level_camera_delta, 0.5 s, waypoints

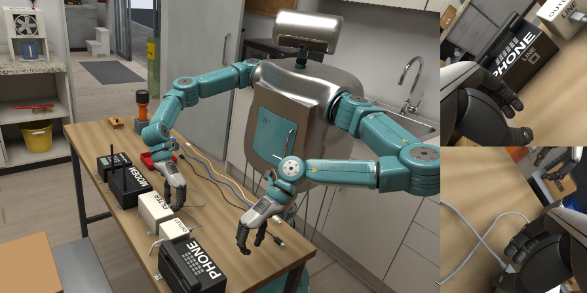R -87 625 789, -8 99 -13, 69 -3 -72, 26, tips 16 28 124, 22 68 126, 4 69 126. L 142 593 607, 5 100 -8, 81 1 58, 24, tips 15 -27 124, 21 -66 126, 4 -66 125. Base. Camera 1520, 5 46 89, 99 -10 0

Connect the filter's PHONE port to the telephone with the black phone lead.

R497459550501524499515t499491500i499506499m500506500 L500499500500500500501t500500500i501500500m500500500 B500499500
